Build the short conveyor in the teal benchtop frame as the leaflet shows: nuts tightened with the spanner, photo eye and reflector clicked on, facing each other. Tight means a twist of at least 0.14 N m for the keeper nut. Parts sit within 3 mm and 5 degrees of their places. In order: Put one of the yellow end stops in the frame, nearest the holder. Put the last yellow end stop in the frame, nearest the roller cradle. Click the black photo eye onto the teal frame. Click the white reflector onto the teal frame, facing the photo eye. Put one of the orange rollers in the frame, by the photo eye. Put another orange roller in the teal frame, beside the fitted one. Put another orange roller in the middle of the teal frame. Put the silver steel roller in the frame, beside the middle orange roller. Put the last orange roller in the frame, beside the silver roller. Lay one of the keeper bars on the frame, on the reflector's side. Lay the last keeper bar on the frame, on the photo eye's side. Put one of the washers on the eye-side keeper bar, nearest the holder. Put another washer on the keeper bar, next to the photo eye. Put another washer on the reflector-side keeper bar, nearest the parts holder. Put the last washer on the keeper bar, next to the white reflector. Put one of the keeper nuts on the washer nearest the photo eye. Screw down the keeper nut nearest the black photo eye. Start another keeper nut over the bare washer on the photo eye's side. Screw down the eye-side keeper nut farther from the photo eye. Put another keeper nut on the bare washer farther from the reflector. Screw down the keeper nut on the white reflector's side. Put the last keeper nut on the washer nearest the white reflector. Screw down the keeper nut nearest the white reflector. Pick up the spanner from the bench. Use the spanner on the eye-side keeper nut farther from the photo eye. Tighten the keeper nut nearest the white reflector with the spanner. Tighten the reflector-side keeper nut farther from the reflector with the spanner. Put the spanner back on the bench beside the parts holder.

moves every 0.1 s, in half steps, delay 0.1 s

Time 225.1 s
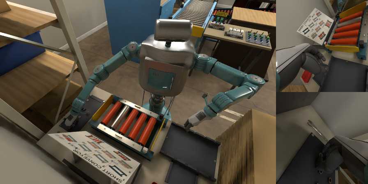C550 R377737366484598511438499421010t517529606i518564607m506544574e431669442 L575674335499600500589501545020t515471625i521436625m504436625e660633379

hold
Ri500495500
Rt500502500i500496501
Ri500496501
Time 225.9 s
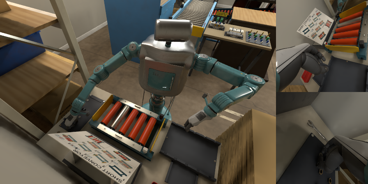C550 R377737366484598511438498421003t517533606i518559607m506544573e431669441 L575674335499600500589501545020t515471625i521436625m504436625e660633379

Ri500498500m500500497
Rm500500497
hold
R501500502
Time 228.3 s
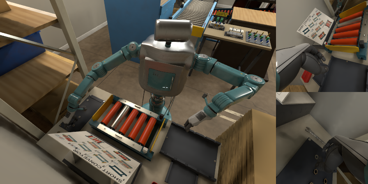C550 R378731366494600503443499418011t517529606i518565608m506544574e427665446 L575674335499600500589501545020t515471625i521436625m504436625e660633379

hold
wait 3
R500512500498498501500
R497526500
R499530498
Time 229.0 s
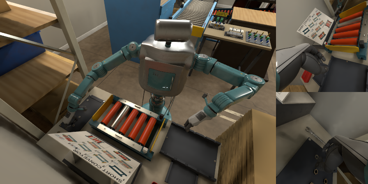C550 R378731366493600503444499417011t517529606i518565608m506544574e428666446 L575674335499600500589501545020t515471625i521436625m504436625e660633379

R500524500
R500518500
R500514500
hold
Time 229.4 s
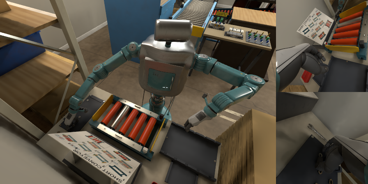C550 R378737366493600503444498417011t517529606i518565608m506544574e430668444 L575674335499600500589501545020t515471625i521436625m504436625e660633379

hold
Rt500503500i500497500
Rt500505500i500495500
hold
Ri500495500
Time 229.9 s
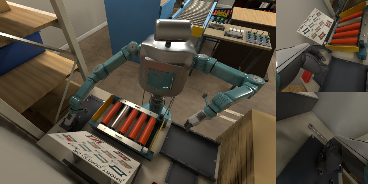C550 R378737365493600502444498417007t517531606i518563607m506544574e430668443 L575674335499600500589501545020t515471625i521436625m504436625e660633379

Ri500496500
Rt500501500i500496500
Rt500499499i500499499m500500499
Rm500500497
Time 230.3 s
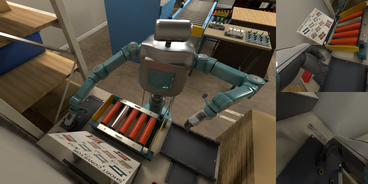C550 R378737365493600502444498417003t517533607i518559608m506544574e430668443 L575674335499600500589501545020t515471625i521436625m504436625e660633379

Rt501502499i501498499
Ri500498500m500500497
Rm500500497
Rm500500497
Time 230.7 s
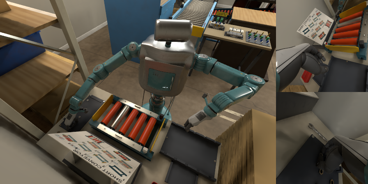C550 R378737365493600502444498417003t517533606i519558607m507544571e430668443 L575674335499600500589501545020t515471625i521436625m504436625e660633379

hold
R498500501
R500480500
R504454499
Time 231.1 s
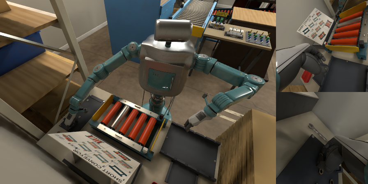C550 R378737365493600503444498417003t518533606i518558607m507544568e430668443 L575674335499600500589501545020t515471625i521436625m504436625e660633379

R518434493i500498500
R536428487500498500500t500501500
R541440485t499504501i500496501m500500506
R527470491t500504501
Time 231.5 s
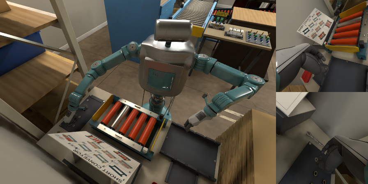C550 R383724364493600502445498417000t518535606i519556607m507544568e426664449 L575674335499600500589501545020t515471625i521436625m504436625e660633379

Rt500504500i501496500
Rt500504500
Rt500504500
Rt500499500i499503500
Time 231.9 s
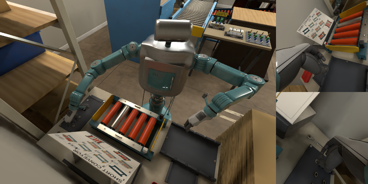C550 R385722363493600503445498417000t518540607i520552608m507544574e425663450 L575674335499600500589501545020t515471625i521436625m504436625e660633379

R493504503t500493500i499509500
R481512508499502498500t500489500i498512500
R472518510499502496500
R472520510498502494500i499505500
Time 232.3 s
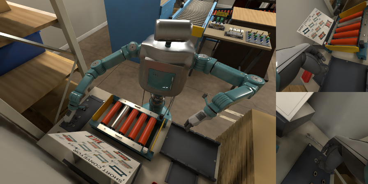C550 R382723364494600502444499417005t518532607i518562608m507544574e425663450 L575674335499600500589501545020t515471625i521436625m504436625e660633379

R478520508
R485524507
R493524503
R497524500
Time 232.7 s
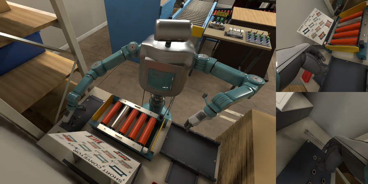C550 R378728366496600501444499417010t518529607i517565608m507544574e427665448 L575674335499600500589501545020t515471625i521436625m504436625e660633379

R499516498
hold
hold
hold
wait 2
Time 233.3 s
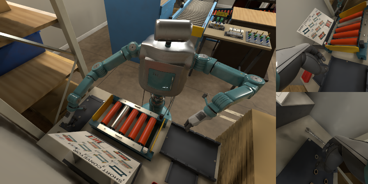C550 R378730366496600501444499417010t518529607i517565608m507544574e428666446 L575674335499600500589501545020t515471625i521436625m504436625e660633379

hold
R500514500499500498500
R499528498
R499532498
R498526501
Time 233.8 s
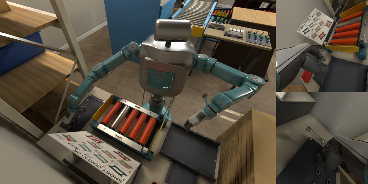C550 R378734365497600501444499417010t518529607i517565608m507544574e429667445 L575674335499600500589501545020t515471625i521436625m504436625e660633379

R500520500
R500514500
R500508500
Rm499500501
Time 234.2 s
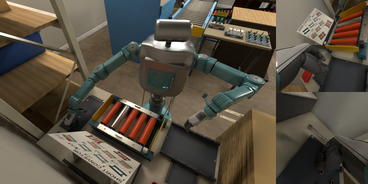C550 R378737365497600501444498417010t517529607i518565608m507543574e430669443 L575674335499600500589501545020t515471625i521436625m504436625e660633379

Rt500499500
Rt500505500i500495500
Rm500500501
hold
Ri500495500
hold
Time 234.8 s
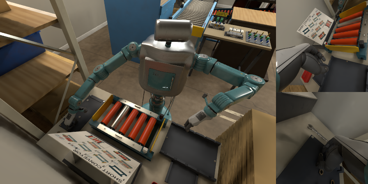C550 R378737365496600500444498417003t517533606i518561608m506543573e430669442 L575674335499600500589501545020t515471625i521436625m504436625e660633379

Rt500498500i500499500
Rt500499499i500499499m500500499
Rm500500498
Rt500501499i500498499m500500497
Rm500500497
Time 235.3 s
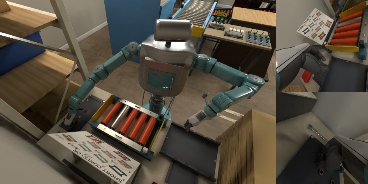C550 R378737365496600500444498417003t517533606i518559607m506543572e431669442 L575674335499600500589501545020t515471625i521436625m504436625e660633379

hold
Rm500501498
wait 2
R500502503
hold
